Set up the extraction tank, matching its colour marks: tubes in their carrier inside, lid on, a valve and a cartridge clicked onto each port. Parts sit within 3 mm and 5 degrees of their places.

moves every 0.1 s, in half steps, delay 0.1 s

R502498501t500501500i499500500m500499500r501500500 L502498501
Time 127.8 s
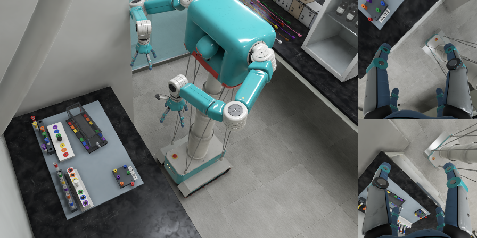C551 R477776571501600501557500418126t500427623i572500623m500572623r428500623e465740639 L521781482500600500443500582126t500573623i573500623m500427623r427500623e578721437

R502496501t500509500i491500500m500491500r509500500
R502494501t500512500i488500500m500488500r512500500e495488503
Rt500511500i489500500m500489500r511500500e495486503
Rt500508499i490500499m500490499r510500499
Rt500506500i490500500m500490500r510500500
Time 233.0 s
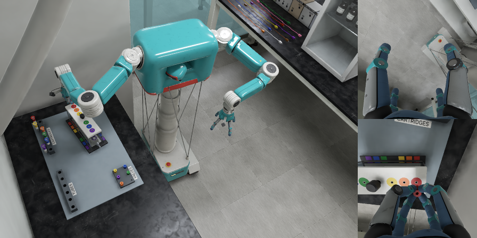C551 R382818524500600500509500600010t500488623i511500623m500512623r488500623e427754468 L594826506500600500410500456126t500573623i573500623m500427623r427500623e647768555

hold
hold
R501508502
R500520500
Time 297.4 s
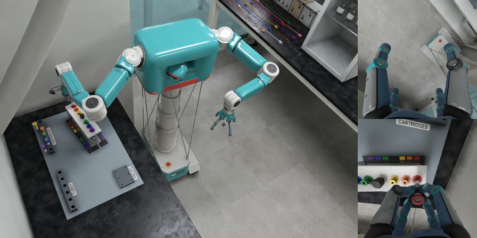C551 R383813524497600501509500600007t500490622i511500622m500510622r490500621e430761467 L594826506500600500410500456126t500573623i573500623m500427623r427500623e647767555

R499534498
R497500499
R497500499501500497500
hold
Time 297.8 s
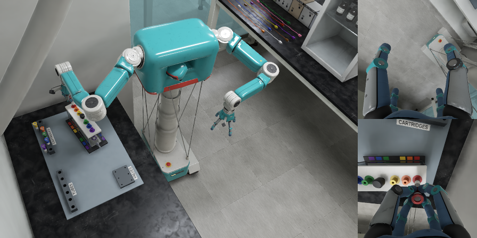C551 R383813524498600500509500600007t500490622i511500622m500510622r490500621e430761467 L594826506500600500410500456126t500573623i573500623m500427623r427500623e647768555

hold
R500504500
hold
Rt500512493i482500489m500481489r517500489
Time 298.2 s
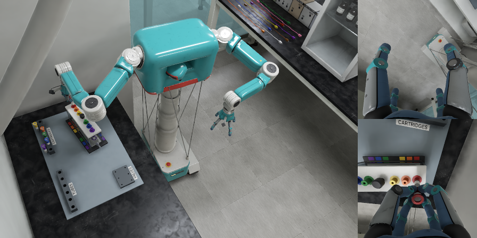C551 R383813524498600501509499600007t500490622i511500622m500510622r490500621e430761467 L594826506500600500410500456126t500573623i573500623m500427623r427500623e647768555

R501500502t500501499i498500499m500498499r502500499
R500498500t500499500i501500500m500501500r499500500
R498498501499500498500t500498500i502500500m500502500r498500500
Rt500497500i503500500m500503500r497500500
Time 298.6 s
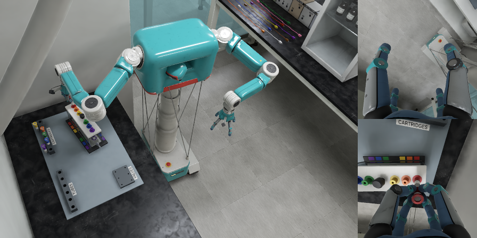C551 R383813524498600501509500600011t500487622i513500623m500512623r488500622e430761467 L594826506500600500410500456126t500573623i573500623m500427623r427500623e647768555

Rt500493500i507500500m500508500r493500500
Rt500490500i510500500m500511500r489500500
Rt500492501m500509500r491500501
hold
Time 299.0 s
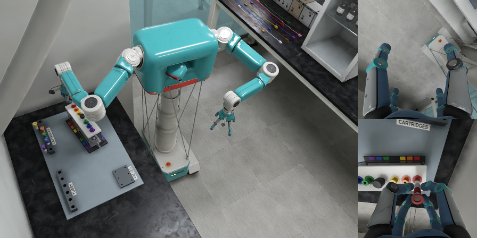C551 R383813524499600500509500600026t500480622i519500622m500519623r481500622e429761468 L594826506500600500410500456126t500573623i573500623m500427623r427500623e647768555

hold
R501488502
R501468502
R495446496
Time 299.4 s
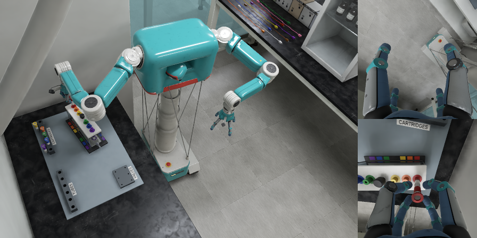C551 R383810524499600501509500600033t500477623i523500623m500523623r477500623e429760467 L593826506500600500410500456126t500573623i573500623m500427623r427500623e647768555

R488426486500502500500
R476442470500506500500e504456495
R455490450499506498500e507466493
R442536438499506498500
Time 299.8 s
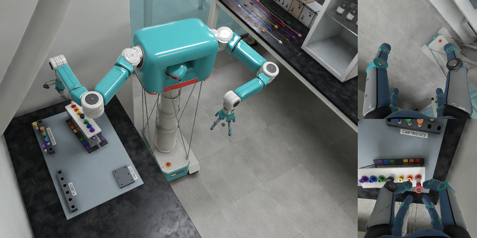C551 R379800519499600500512500599033t500477623i523500623m500523623r477500623e430754467 L594826506500600500410500456126t500573623i573500623m500427623r427500623e647767555

R440560434500506500500
R442566438500508500500
R445568438500508500500e491542508
R445568438500506500500
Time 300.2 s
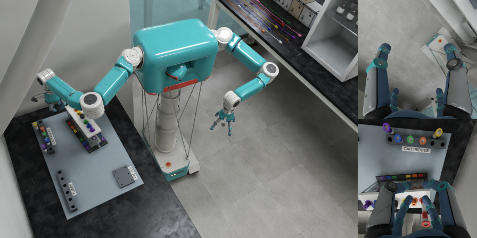C551 R366813505500600500517500599033t500477623i523500623m500523623r477500623e429755467 L594826506500600500410500456126t500573623i573500623m500427623r427500623e647768555

R443570439500506500500
R443568439498506501500
R447568442498508501500
R455564450
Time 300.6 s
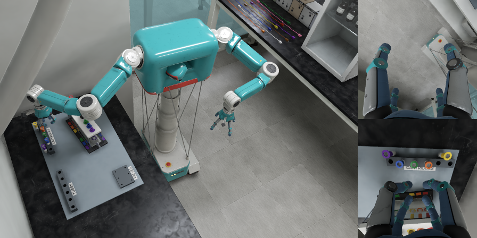C551 R353830490500600500523500597033t500477623i523500623m500523623r477500623e422765472 L594826506500600500410500456126t500573623i573500623m500427623r427500623e647768555

R469554468498504501500
R485538484e491534515
R495518496
hold
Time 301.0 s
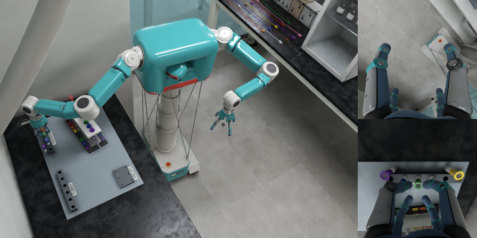C551 R349839485500600500524500597033t500477623i523500623m500523623r477500623e419771475 L594826506500600500410500456126t500573623i573500623m500427623r427500623e647767555

R501498502500500500500
hold
R500502500
R499512503e501518504
R499524506e499532510
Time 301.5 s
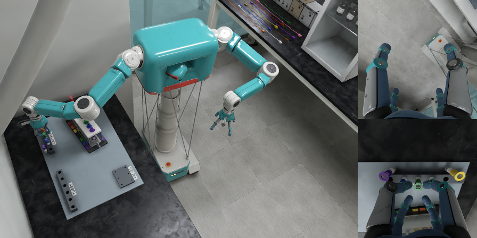C551 R349839485500600500524500597033t500477623i523500623m500523623r477500623e419773476 L594826506500600500410500456126t500573623i573500623m500427623r427500623e647768555

R498528504e502540513
R498528501t500505500i496500500m500496500r504500500e503538515
R500528500e504536514
R499520503t500505500m500496500r504500500
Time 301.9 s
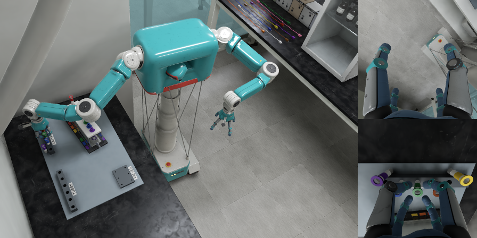C551 R349845486500600500524500597032t500478623i523500623m500523623r478500623e420779478 L593826506500600500410500456126t500573623i573500623m500427623r427500623e647767555

Rt500505500i496500500m500496500r505500500
R500500500t500505500i496500500m500496500
Rt500505500m500496500r505500500
Rt500505500i496500500m500495500r505500500
